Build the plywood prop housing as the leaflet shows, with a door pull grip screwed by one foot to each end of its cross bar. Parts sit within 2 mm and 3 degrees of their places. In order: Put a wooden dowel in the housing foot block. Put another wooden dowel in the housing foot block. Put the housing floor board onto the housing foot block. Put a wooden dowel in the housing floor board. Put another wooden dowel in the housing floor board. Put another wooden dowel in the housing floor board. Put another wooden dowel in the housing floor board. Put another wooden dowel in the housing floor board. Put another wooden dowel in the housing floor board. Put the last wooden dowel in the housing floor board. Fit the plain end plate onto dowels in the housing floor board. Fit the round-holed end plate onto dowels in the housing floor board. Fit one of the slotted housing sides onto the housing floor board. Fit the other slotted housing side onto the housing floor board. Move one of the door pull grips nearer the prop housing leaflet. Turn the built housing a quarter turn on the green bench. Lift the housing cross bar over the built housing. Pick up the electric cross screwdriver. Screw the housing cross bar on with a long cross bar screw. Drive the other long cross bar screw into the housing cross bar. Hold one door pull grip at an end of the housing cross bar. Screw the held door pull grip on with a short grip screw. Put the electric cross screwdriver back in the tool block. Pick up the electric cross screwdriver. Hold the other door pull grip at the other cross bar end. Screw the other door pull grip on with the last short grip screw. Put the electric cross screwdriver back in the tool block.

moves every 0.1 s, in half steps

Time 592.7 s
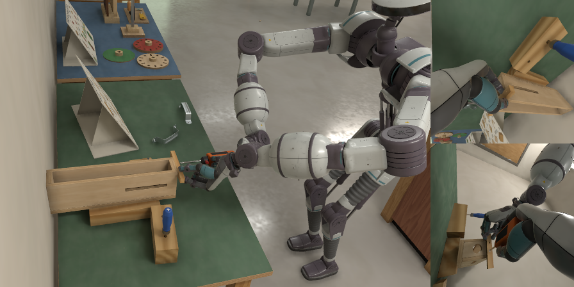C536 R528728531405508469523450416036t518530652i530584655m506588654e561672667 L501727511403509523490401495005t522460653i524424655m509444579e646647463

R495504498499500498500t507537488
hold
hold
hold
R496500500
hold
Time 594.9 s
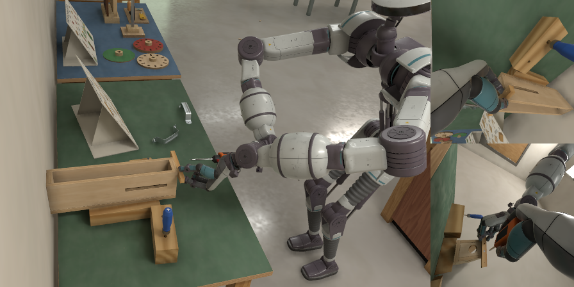C536 R539728534403501474522449417036t518529652i530584655m506587654e562678666 L501727510403509523490401495005t522460653i524424655m509444579e646647463

hold
hold
Rt502538487
hold
R497500499
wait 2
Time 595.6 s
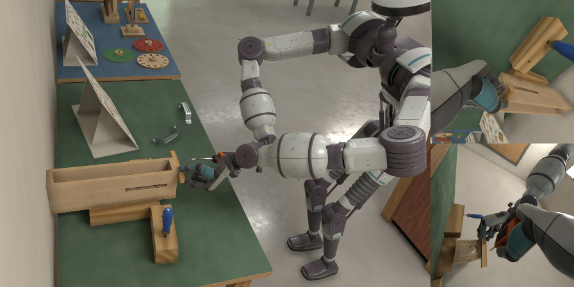C536 R539728534403501474522449417036t517530652i530584655m506588654e562678666 L501727510403509523490401495005t522460653i524424655m509444579e646647463

Rt502537488
hold
Lt505485495i502515495
L497502499t502495499i501505499
R497496499 L502500499t500501500i500499500
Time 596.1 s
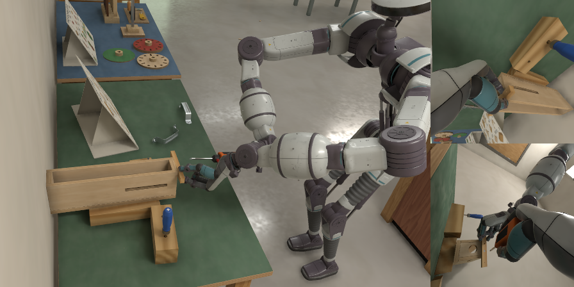C536 R539728534403501474522449417036t516530652i530584655m506588654e562678666 L501727510403509523490401495006t522461653i524423655m509444579e646647463

R489478501498502492500 L518498496
R480454505498504483500e490466520 L539496493t500501500i500499500
R471424509501506475500e485438534 L564496494
R467404514500506469500e485422543 L578494496500502500500t500503500i499497500m500501503
R460396515501506464500e489414545 L583488487t500507500i499493500m500501504
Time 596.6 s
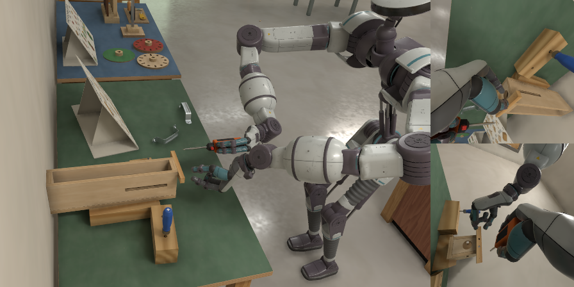C536 R531713536404519478508446416036t516530652i530584655m506588654e560667672 L515726509403509523489401495010t522463653i523421655m509445580e657647458

R455404517502506462500e490414545 L579484471t500510500i499490499m500501509
R449410518502508462500e494416538 L553476444m500500505
R447420519502508462500e498420537 L527470423i499495500m500500503
R443426521500508462500e501422535 L509468427m500500503
R440440522500506462500e504426531 L509478449
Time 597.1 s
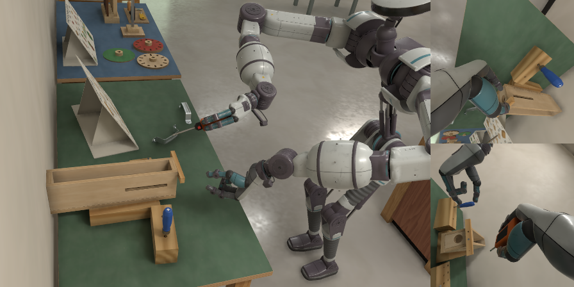C536 R518694541415550485484449416036t516530652i530584655m506588654e559646682 L525720494403509524489401495023t521472653i522411655m509445588e672642452

R438450523500506462500e506432526 L505488473
R436456524500508462500e508436521 L502494490i500501500m500500503
R435470522502508462500e507442514
R431482522502508462500e507446505 Lm500500503
R431498522502506462500e505454497
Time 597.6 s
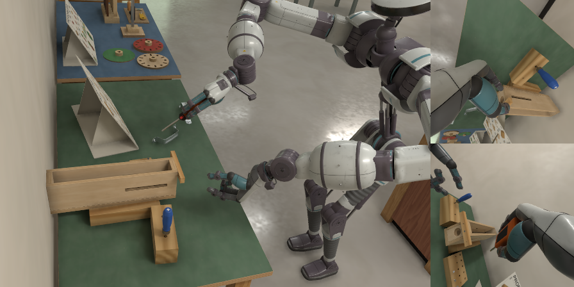C536 R504688547433574491465458417036t515530652i530584655m506588654e560631686 L526719492403509524489401495023t521472653i522412655m509446592e674641452

R431502522500506462500e505458493
R433520523500508462500e504466485
R433528523500508462500
R436540520500508462500
R436550520501508464500
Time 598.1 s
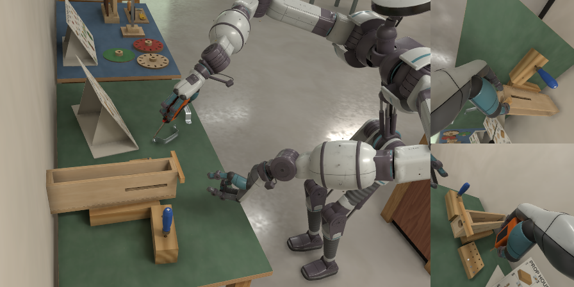C536 R486696553464593495446475420036t515530652i530584655m506588654e561623682 L525719492403509524489401495023t521472653i522412655m509446592e674640452

R440558518501508464500
R442562519501508464500
R450566520500508462500
R456566519501508464500
R467554514501506471500
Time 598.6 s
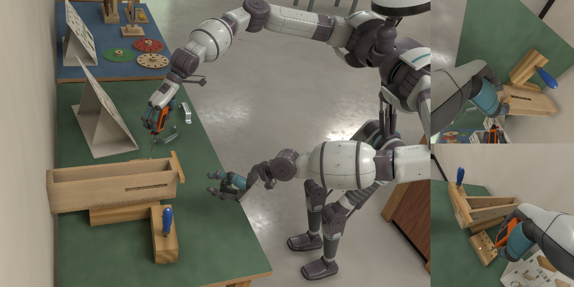C536 R474712557493600497437493423036t515530652i530584655m506588654e559636671 L525719492403509524489401495023t521472653i522412655m509446592e674640452

R476538509500504478500
R487520506500504487500
R495512507501504493500e500510487
R499504503501502497500t505537488i499475491m501485495e498502492
Re498500496
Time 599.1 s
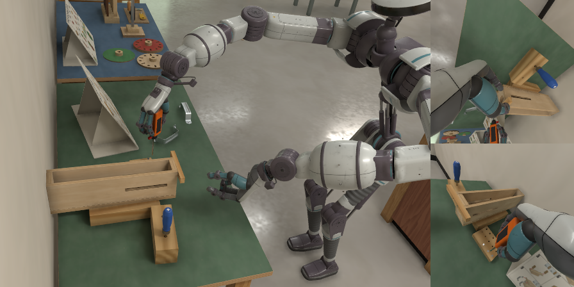C536 R471719559506600498434502425036t515530652i530584655m506588654e558644665 L525719492403509524489401495023t521472653i522412655m509446592e674640452

R500500500
hold
hold
hold
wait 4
R503496501
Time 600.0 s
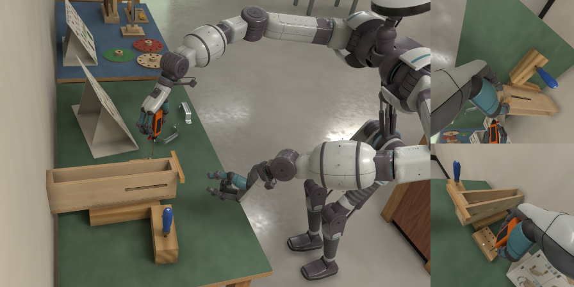C536 R471719559506600498434502425036t515530652i529584655m506588654e558644665 L525719492403509524489401495023t521472653i522412655m509446593e674640452

hold
hold
hold
R488504512499500498500
R476510525
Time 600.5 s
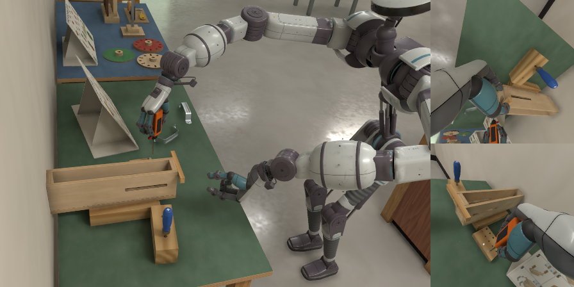C536 R471719559506600497434502425036t515530652i529584655m506588654e558644665 L525718492403509524489401495023t521472653i522412655m509446593e674640452

R474520528
R483522519497500499500
R492518511e500510500
R497512504
R502506499
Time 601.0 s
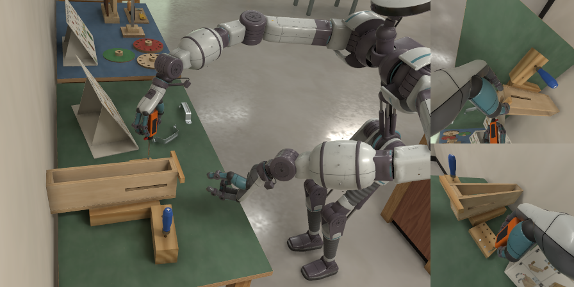C536 R467724564507600496434502425036t515530652i529584655m506588654e558649665 L525719492403509524489401495023t521472653i522412655m509446593e674640452

hold
hold
hold
hold
R500500500
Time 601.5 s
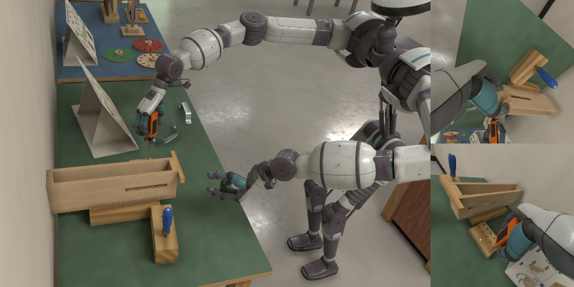C536 R467724564507600496434502425036t515530652i529584655m506588654e558649665 L525719492403509524489401495023t521472653i522412655m509446593e674640452

R502502499
R502506499
R503506501503500501500
R503506501t506537488
R502506499
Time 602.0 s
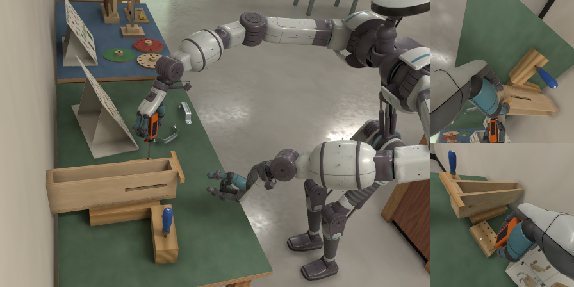C536 R467726564507600497434502425036t515530652i529584655m506588654e558650665 L525719492403509524489401495023t521472653i522412655m509446593e674640452

R500508500
R500498500
hold
hold
hold
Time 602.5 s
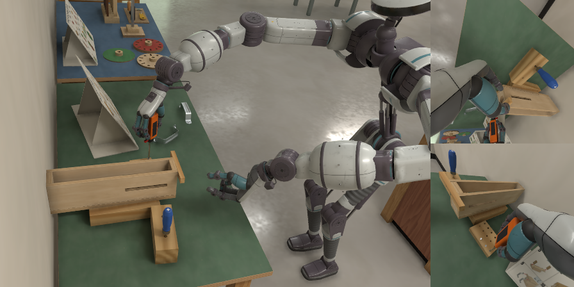C536 R467726564507600497434502425036t515530652i529584655m506588654e558650665 L525719492403509524489401495023t521472653i522412655m509446593e674640452

hold
hold
R500500500
R500502500
R502506499
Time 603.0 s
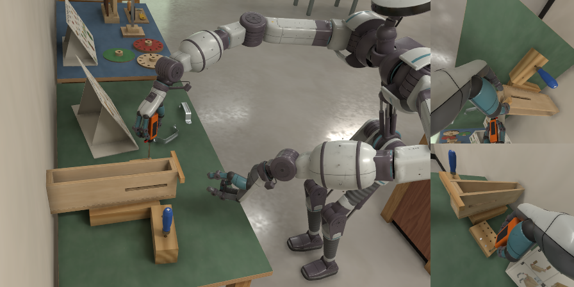C536 R467727564506600497434502425036t515530652i529584655m506588654e558650665 L525718492403509524489401495023t521472653i522412655m509446593e674640452

R503508501
hold
hold
hold
hold
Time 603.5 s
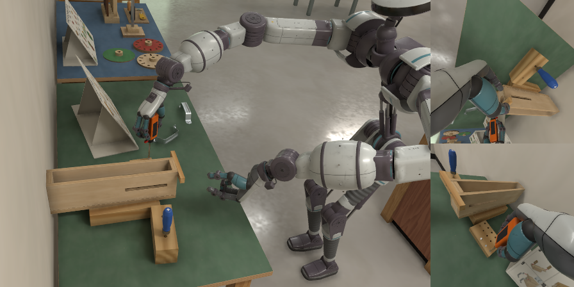C536 R467727564506600497434502425036t515530652i529584655m506588654e558650665 L525719492403509524489401495023t521472653i522412655m509446593e674640452

R500504500
R500502500
R498496501
R498484501
R496460502
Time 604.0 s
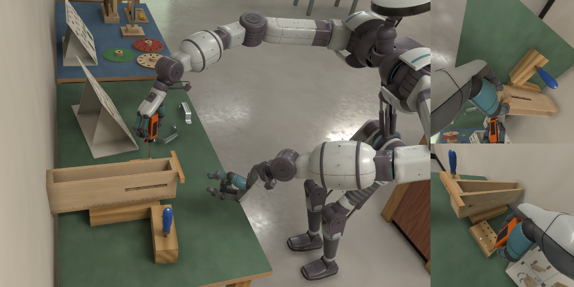C536 R467726564507600497434502425036t515530652i529584655m506588654e558650665 L525719492403509524489401495023t521472653i522412655m509446593e674640452

R496440502
R498444501
R503464501
R500480500
Re499490498
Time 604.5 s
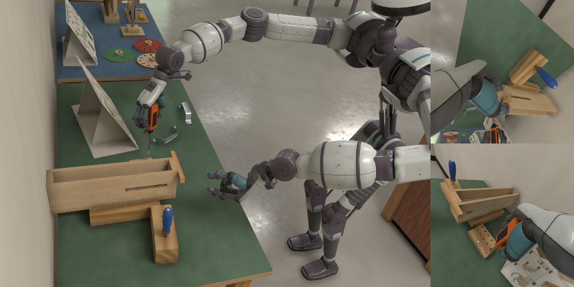C536 R466716564507600497434502425036t515530652i529584655m506588654e558645666 L525719492403509524489401495023t521472653i522412655m509446593e674640452

hold
hold
R504480498498498505500
R508460498498496514500
R520438495499494525500e505442551
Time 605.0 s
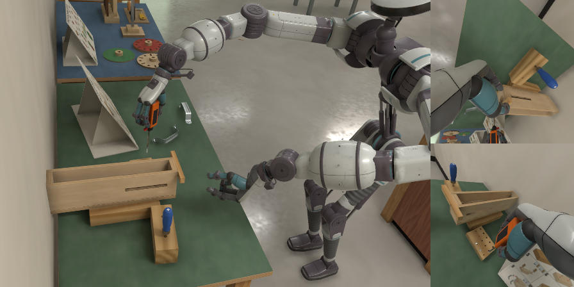C536 R467711564500600497436497424036t515530652i529584655m506588654e558642669 L525719492403509524489401495023t521472653i522412655m509446593e674640452

R536428492500492531500e508424558
R554422483499490534500e512414557
R567426479497490535500
R578432474497490535500
R585438470498490537500
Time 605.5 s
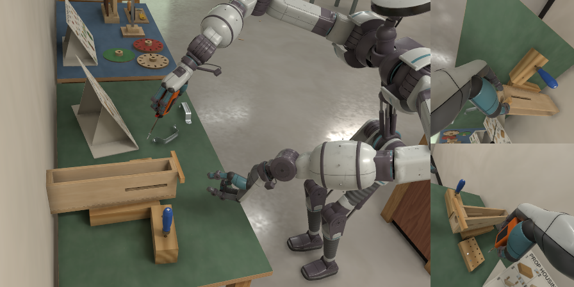C536 R481693559469595493446476419036t515530652i529584655m506588654e561622683 L525718492403509524489401495023t521472653i522412655m509446593e674641452

R591450467499490536500
R594460466499490536500
R596472465499490536500
R598482464498490537500e495536513
R597496462498490537500e493544503
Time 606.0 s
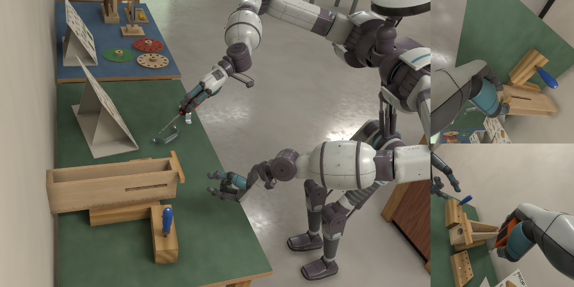C536 R505684550440579488464460416036t516530652i529584655m506588654e562624691 L525718492403509524489401495023t521472653i522412655m509446593e674640452

R597508462498490537500e491548491
R596524465499490536500e489558481
R592532465498492538500e488562470
R588548467498492538500e489570463
R585556468498490538500e492572460
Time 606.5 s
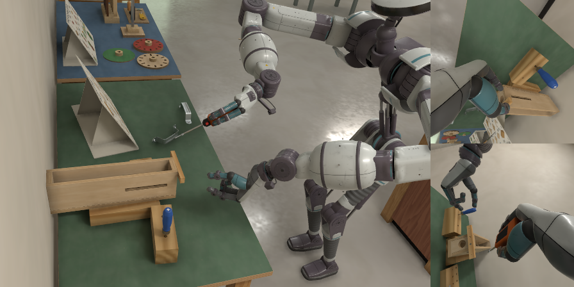C536 R528691541419555481486450415036t516530652i529584655m506588654e559639686 L525718492403509524489401495023t521472653i522412655m509446593e674640452

R581570470499490536500e494580454
R577582472498490537500e496588451
R570588475498490538500e502590448
R565592478498490538500e506588448
R558600479499492536500e510588446
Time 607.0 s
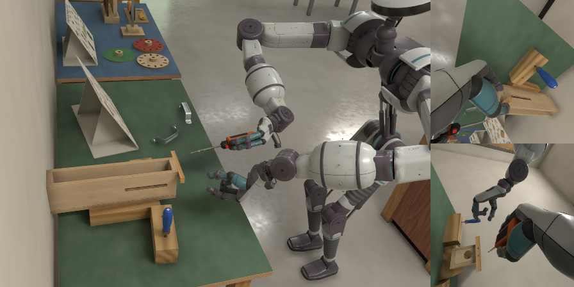C536 R546711534408526472511447416036t516530652i529584655m506588654e559661674 L525719492403509524489401495023t521472653i522412655m509446593e674640452

R550600480500492531500e515584448
R528584480500494527500e514566455
R504564480499494521500e512546465
R479538484501496511500e505522478
R462512485e501500488
